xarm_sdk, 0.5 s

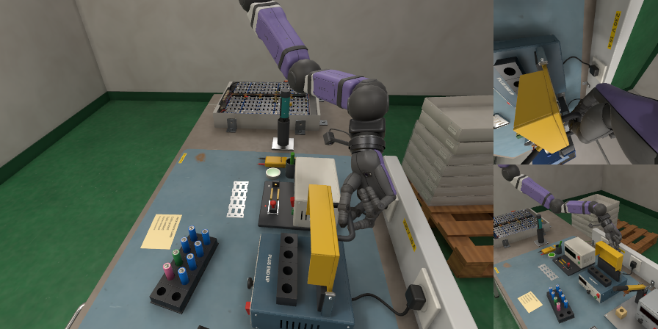R 733 253 244, 81 -52 -27, 17 65 -74, 0, tips 15 44 120, 22 52 120, 6 60 122, -8 29 64, -17 31 57. Base. Camera 1115 149 643, -79 -15 -59, -15 99 -5
arm.set_servo_cartesian([733.1, 253.4, 243.5, -109.9, 37.7, -135.1])
arm.set_gripper_position(0)
arm.move_thumb(14.7, 43.6, 120.4)
arm.move_index(22.2, 52.1, 120.3)
arm.move_middle(6.0, 59.8, 121.9)
arm.move_ring(-7.6, 28.9, 63.8)
arm.move_little(-17.3, 31.0, 56.6)
base.move(0.0, 0.0, 0.0)

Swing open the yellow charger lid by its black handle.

arm.set_servo_cartesian([732.6, 266.3, 239.4, -102.8, 31.7, -131.2])
arm.move_thumb(14.3, 46.2, 119.9)
arm.move_index(22.7, 54.3, 121.4)
arm.move_middle(5.8, 57.0, 121.7)
arm.move_ring(-7.9, 29.1, 63.0)
arm.move_little(-16.8, 31.2, 57.4)
base.move(0.0, 0.2, 0.0)
